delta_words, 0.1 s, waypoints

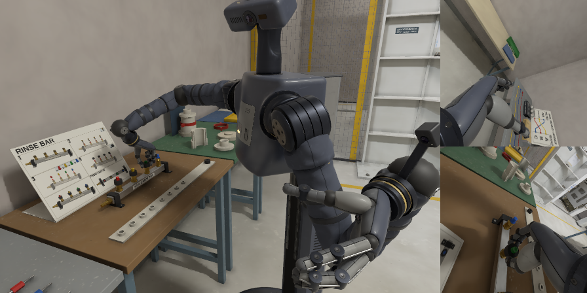R -351 483 1180, -1 100 2, 68 -1 74, 23, tips 14 25 124, 24 62 125, 6 64 125, -10 41 57, -21 41 52. L 92 212 303, -100 -5 5, 7 -33 94, 96, tips 15 12 123, 21 -106 124, 4 -106 125, -13 -107 122, -28 -104 102. Base. Camera 575, -1 33 94, 100 3 0

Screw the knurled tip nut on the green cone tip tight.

R near 2 tipnear 1 cw 40 close 14t504519494i497487496m500491496r500500500l500500501 L right 0 B500500500
